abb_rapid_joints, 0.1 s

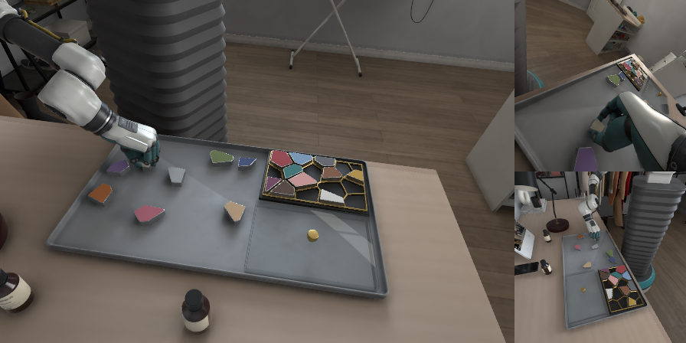R joints -29 50 106 73 -44 -50, 275 -363 22, 0 0 -100, 68 73 0, 8, tips 15 31 124, 16 63 125, 7 43 68, -9 40 60, -21 40 54. Torso joints 429. Base. Camera 787 -681 544, -38 61 -70, 82 57 5
MoveAbsJ [-28.8,49.9,106.3,73.4,-44.1,-50.1], vmax, fine, tool0;
g_MoveTo 7.6;
Set_thumb [15.3,30.5,124.3];
Set_index [15.6,62.8,125.5];
Set_middle [6.6,43.4,67.8];
Set_ring [-9.5,40.1,59.8];
Set_little [-21.1,39.6,54.4];
Set_torso [429.3];
Set_base [0.0,0.0,0.0];

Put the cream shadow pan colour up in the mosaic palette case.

MoveAbsJ [-29.3,50.6,106.9,73.5,-43.7,-49.5], vmax, fine, tool0;
g_MoveTo 0.0;
Set_thumb [16.1,41.9,121.2];
Set_index [17.1,52.0,122.3];
Set_middle [6.6,43.4,64.9];
Set_ring [-9.5,41.1,56.8];
Set_little [-21.1,40.6,52.4];
